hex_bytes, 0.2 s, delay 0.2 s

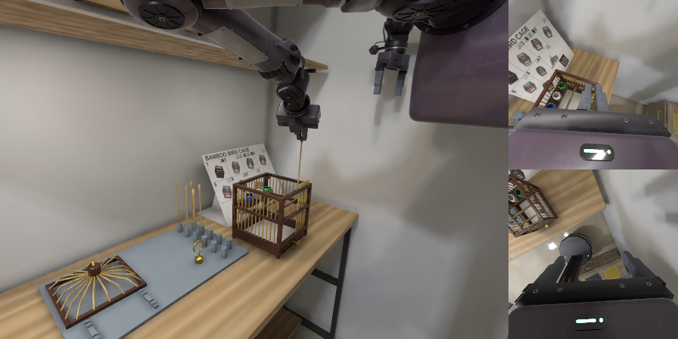R 461 -41 908, 0 100 0, 86 0 51, 110. L 150 103 768, 28 66 70, 92 0 -38, 7. Base. Camera 487, 1 27 96, 100 -4 0

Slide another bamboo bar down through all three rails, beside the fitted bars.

80080080080080080000075B80988880B81C80CF5F800800800
